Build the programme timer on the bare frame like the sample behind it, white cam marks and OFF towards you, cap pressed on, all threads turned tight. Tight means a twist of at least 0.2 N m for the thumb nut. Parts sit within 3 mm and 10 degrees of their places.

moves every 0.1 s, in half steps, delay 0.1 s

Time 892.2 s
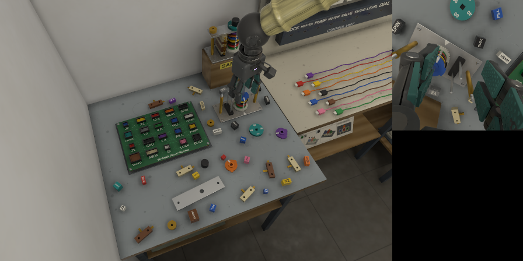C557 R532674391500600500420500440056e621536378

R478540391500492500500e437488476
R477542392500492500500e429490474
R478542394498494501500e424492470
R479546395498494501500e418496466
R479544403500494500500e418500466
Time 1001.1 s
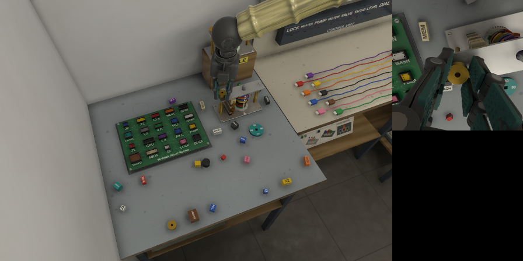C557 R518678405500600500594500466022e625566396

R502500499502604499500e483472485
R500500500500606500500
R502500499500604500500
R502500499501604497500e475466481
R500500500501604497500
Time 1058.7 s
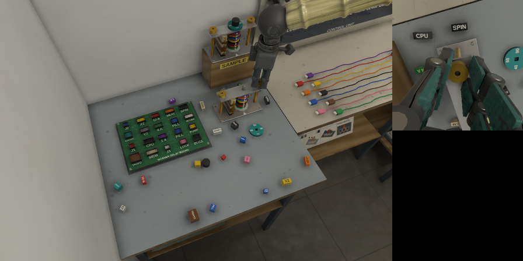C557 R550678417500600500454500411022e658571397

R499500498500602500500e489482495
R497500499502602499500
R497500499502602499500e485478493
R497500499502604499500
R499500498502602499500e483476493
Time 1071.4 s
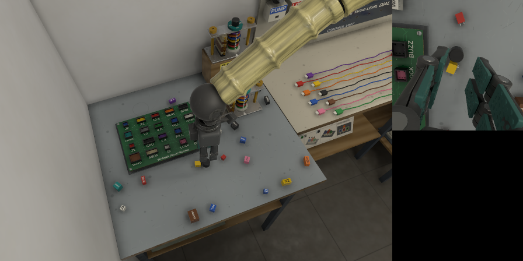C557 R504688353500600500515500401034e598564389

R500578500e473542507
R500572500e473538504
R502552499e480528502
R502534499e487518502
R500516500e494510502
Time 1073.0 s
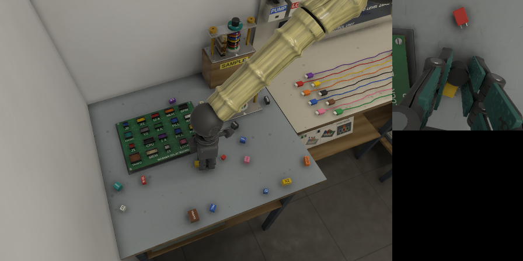C557 R504698353500600500515500401022e594570390

R507426510e536468499
R523428540e562470508
R538438569e582478516
R549448588e591488520
R554458596e593494518
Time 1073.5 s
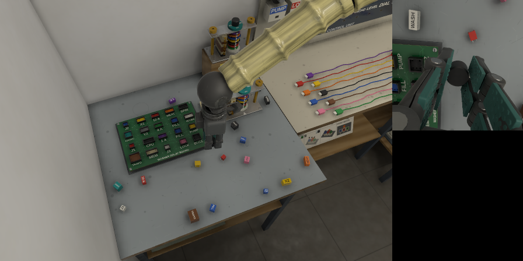C557 R513679369499600500515500401022e612563393

R557466599e589502516
R555470601e585506514
R556474602e578508511
R556476602e574512509
R557482599e569512506
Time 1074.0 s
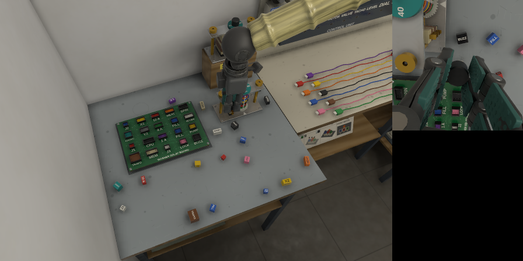C557 R528672398499600499515499401022e637566397

R553488595e559516505
R541494576
R526502548
R512502521
hold
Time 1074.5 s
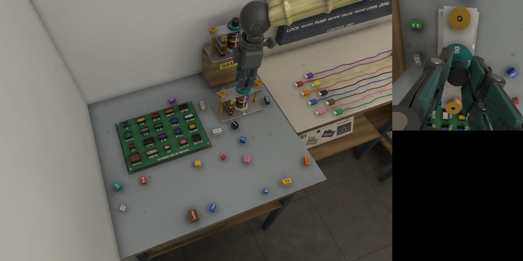C557 R536671412500600500515500401022e647569398

R499498498
hold
hold
R499504498
R499510498
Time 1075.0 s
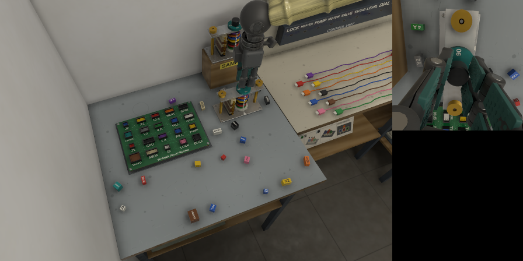C557 R536671412500600500515500401022e647569397

R499520498
R499528498
R499520498
hold
hold
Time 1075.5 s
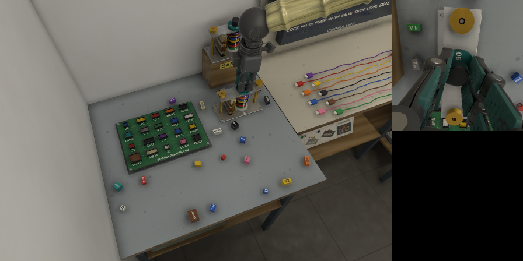C557 R536676412500600500515500401022e645570398

hold
R500508500
R500518500e498512504
R500526500e496516505
R500532500e496514505
hold
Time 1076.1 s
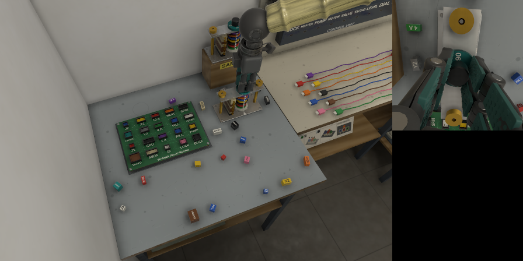C557 R536676412500600500515500401022e645571398

hold
R500520500
R500508500
R500506500
hold
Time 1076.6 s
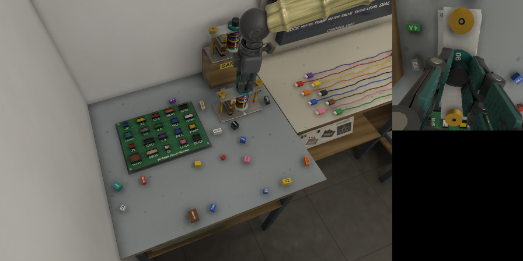C557 R536676412500600500515500401022e645570398

hold
R499500498
R499498498
R499496498
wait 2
R499496498499500498511
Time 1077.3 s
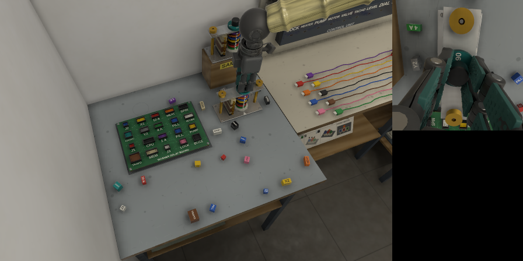C557 R536676412500600500515501401022e645570398

hold
hold
R500500500
hold
hold
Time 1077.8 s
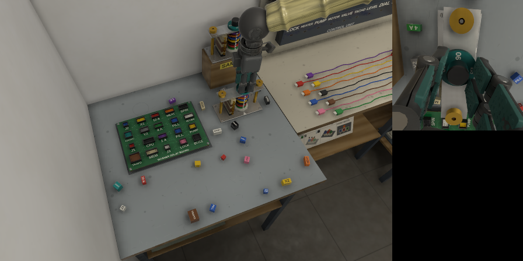C557 R536676412500600500515500401033e645570398

hold
R499476498
R499454498500500500522e515488494
R499446498
R502454499
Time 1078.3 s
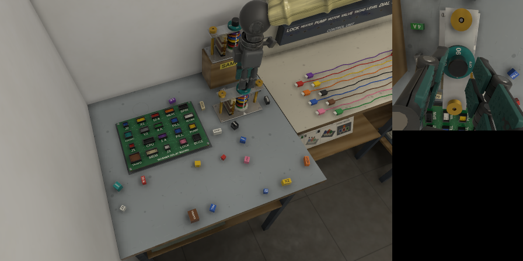C557 R536667412500600500515500401055e647568397

R500472500
R499492498500500500500
hold
hold
hold
hold
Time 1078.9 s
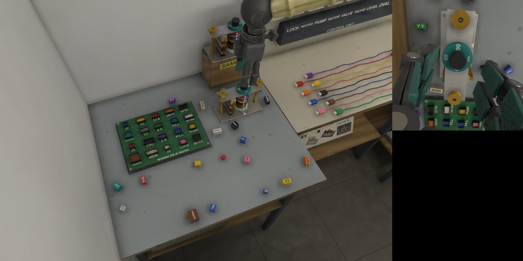C557 R536665412500600500515500401055e648566396

B497500503
B487500511
B473499522
R500492493 B460499531
R499492491 B450498538
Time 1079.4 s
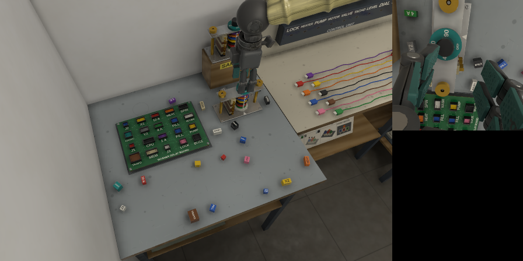C557 R532665400500600500521500402055e645566391

B444498544
B441498546
R500500500 B443498544
B449498541
B458499533
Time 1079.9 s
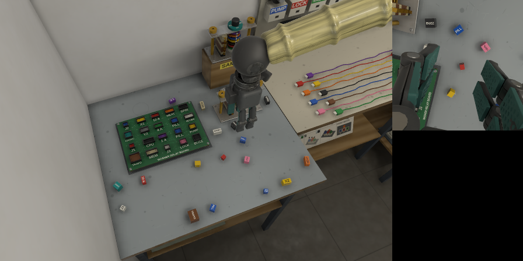C557 R527664363500600500537500407055e639566374

B469499523
R501502504 B483500513
R501502504
hold
hold
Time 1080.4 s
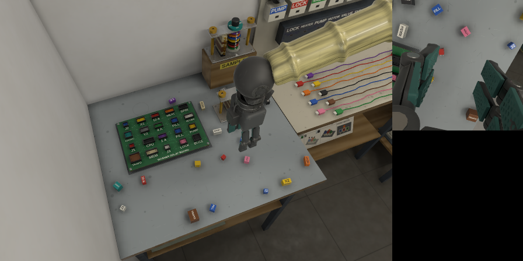C557 R528665355500600500541500409055e640566370

hold
hold
R493526507500490500500
R485558517500476500500
R478590525500462500500e465548509
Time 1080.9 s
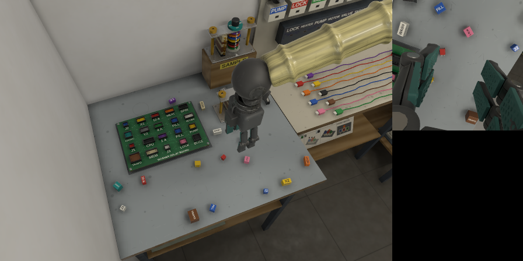C557 R526671356500600500549500413055e637569370

R474606530500456500500e459562511
R478594525500462500500
R485564517501472502500
R494530509501486502500
R498506501501496502500
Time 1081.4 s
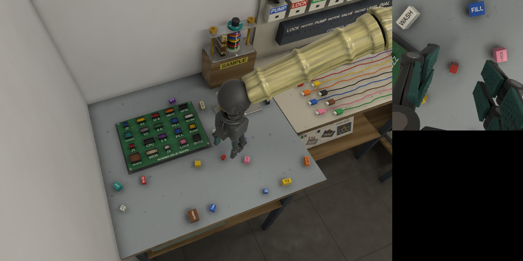C557 R521691362501600500572499431055e628580371

hold
hold
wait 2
R502498499
hold
hold
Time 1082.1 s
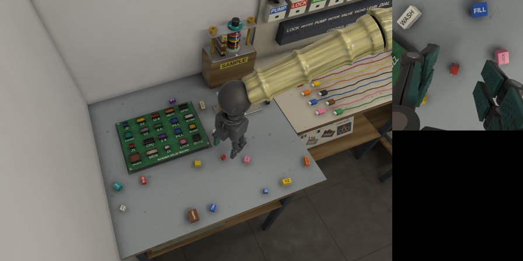C557 R521691362500600500573500431055e628580371

hold
R501518497500500500470
R502536499
R500546500e492522503
R500544500e491528504
R502538499
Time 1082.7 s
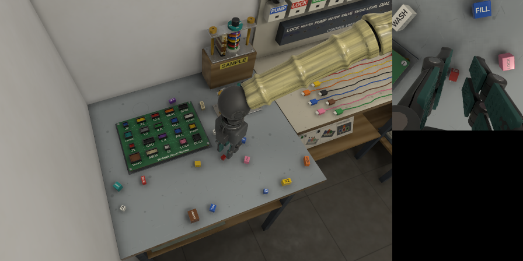C557 R521700362500600500573500431025e626585372

R501528497
R499514496
hold
hold
R500500500500500500483
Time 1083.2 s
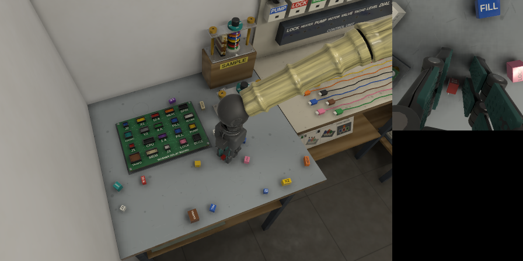C557 R521704362500600500573500431026e625586372

hold
hold
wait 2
R501500497500500500497
R501500497500500500505
hold
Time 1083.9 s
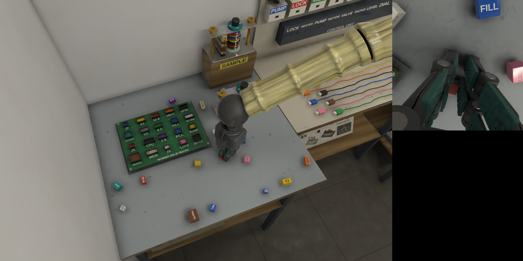C557 R521704362500600500573500431011e625586372

R500500500
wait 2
R499482496505496497500
R500464490509492492500
R499460481519482485500
R499468474528474478500e438454463
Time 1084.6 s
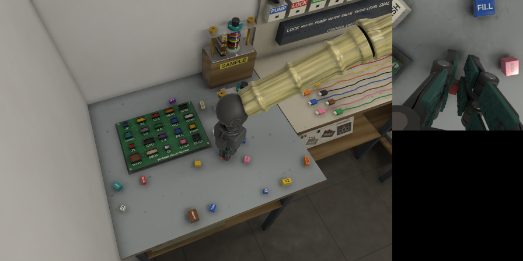C557 R522699360505600507578500437011e621580369

R497476468535470473500e424452453
R501482466536470475500e420456448
R502484464537470479500e423456444
R503488462538470481500e422460440
R502490460540470484500e421464435
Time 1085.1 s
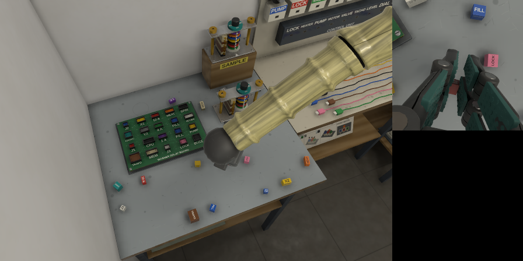C557 R522694351518588544592500461011e601568355

R502494460541470486500e421470431
R504496461541470486500e421476428
R506498459541472489500e423482427
R505500458541472493500e423488424
R506500459541470496500e424496421
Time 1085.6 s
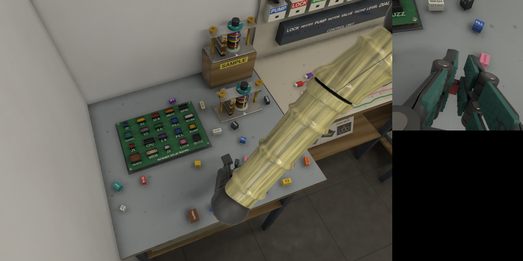C557 R524693339507559580600500492011e580562335

R509502460542470498500e424506419
R509506460542472500500e424518419
R509508460543472502500e423530417
R510508462542470505500e426538415
R514512464541470506500e429552415
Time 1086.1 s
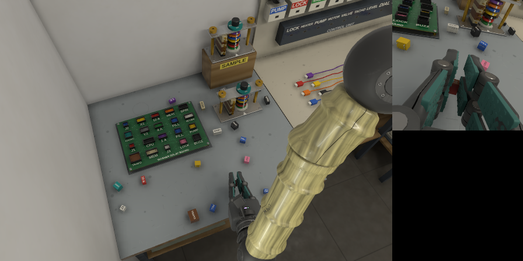C557 R526695329480523595598500521011e559568313

R512514468540472509500e433562417
R509516474533478509500e440558417
R506518481525484507500e449548416
R503510491512490504500e471526444
hold
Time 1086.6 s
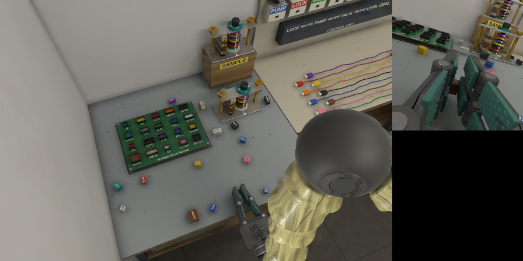C557 R528698323464500593593500536011e545581292

hold
hold
hold
hold
R500504500
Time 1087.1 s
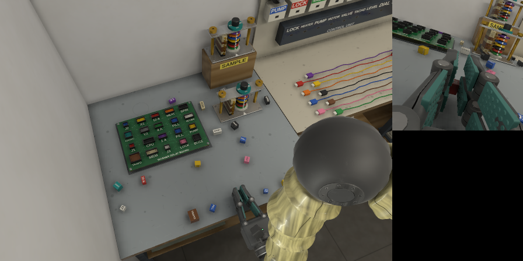C557 R528698324464500593593500536011e545581292

R500510500
R500512500
R502512499
hold
hold
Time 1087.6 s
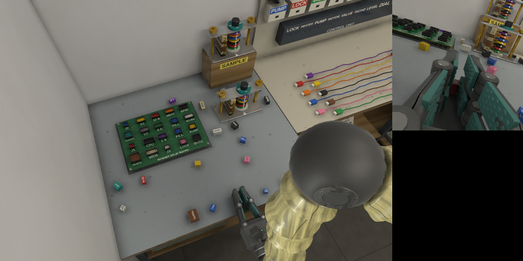C557 R528701324464500593593500536011e545583292

hold
R500500500
hold
hold
R499500498501500502517
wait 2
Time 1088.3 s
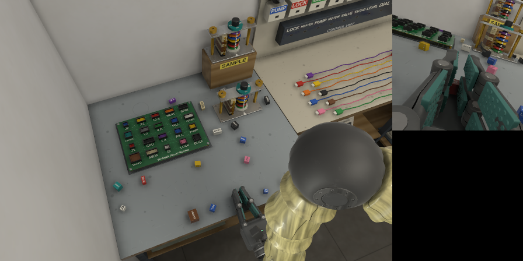C557 R528701324464500593593500536025e544584291

hold
hold
hold
R500478500499502498500
R500456500493506497500e520446511
R494454499479520495500e537426535
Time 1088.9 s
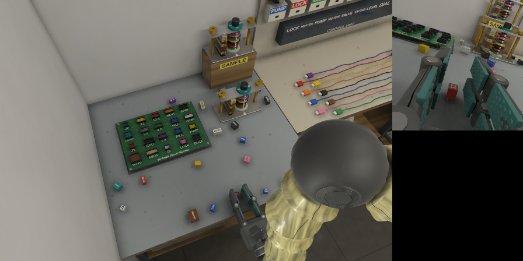C557 R528695323467504594595500533028e546578292

R490464500467534491500e551422557
R487474502460542491500e558432570
R487482502458542495512e559448576
R489486502458542500500e558462577
R491488504458542502500e558478581
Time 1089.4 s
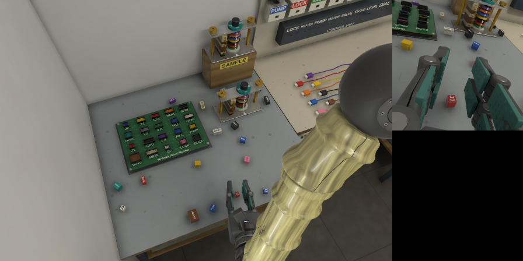C557 R525690324501537593600501498040e561562310

R491492504457542505500e560488583
R493496505459542507500e558500581
R495498506459542511500e560506580
R495498506460542516500e562512579
R496500505462542519500e563516578
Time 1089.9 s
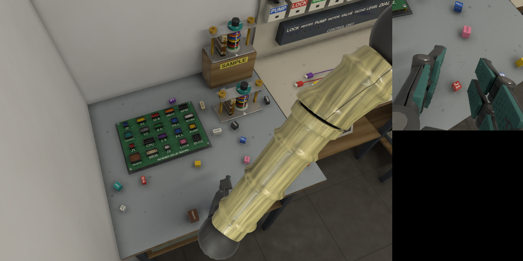C557 R523688325530574561590501455040e577561332

R499502506463542521500
R501504504465542524500
R501504504467542526500e574526573
R502506503469542529500
R504508502471542532500
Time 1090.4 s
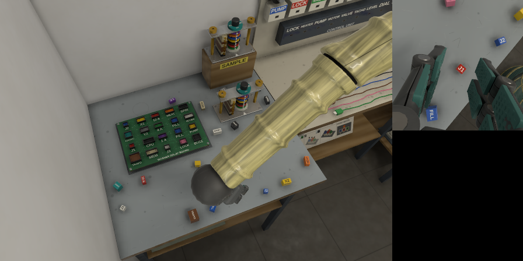C557 R523689326525594522565500424040e597567352

R504508499475542534500e586526562
R503510498478542535500e586528557
R505512497483536531500e575522545
R503510498487528526500
R502506496493516515500
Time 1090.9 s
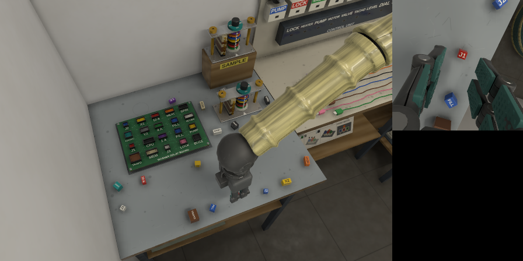C557 R523691325502600501538500408040e617572365

R502502499498506504500
hold
R500502500500500500500
R502504499500500500486
R501526497500498500500
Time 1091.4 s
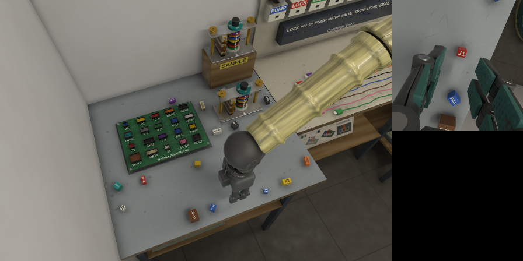C557 R524692325500600500536500407032e618573366

R498548494501494502500
R499552496e481526501
R502542499e487526502
R502524499
R500506500500500500500
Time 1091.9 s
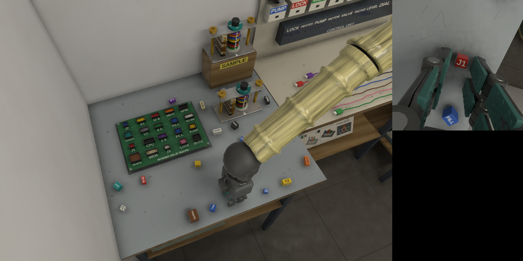C557 R523703325500600500538500408026e614578366

hold
hold
R500500500500500500483
hold
hold
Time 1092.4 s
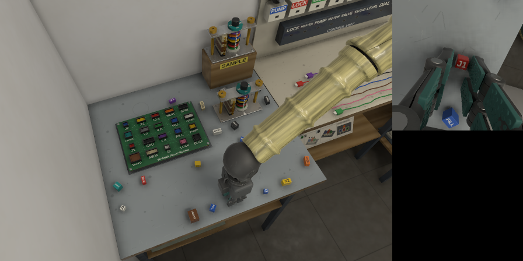C557 R523703325500600500538500408012e614578366

hold
hold
R502500499500500500496
hold
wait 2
R498476504
